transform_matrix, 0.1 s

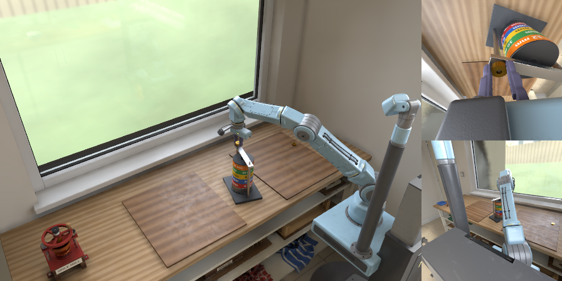R 606 340 236, 0 0 -100, -99 -15 0, 23. Base. Camera -533 1281 1241, 68 -47 -56, -57 -82 -1
matrix: 0.150 -0.989 -0.003 0.606 -0.989 -0.150 0.004 0.340 -0.004 0.002 -1.000 0.236; gripper: 0.023
base: 0.000 0.000 0.000

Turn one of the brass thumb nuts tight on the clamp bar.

matrix: -0.308 -0.951 -0.005 0.605 -0.951 0.308 0.006 0.335 -0.005 0.006 -1.000 0.236; gripper: 0.000
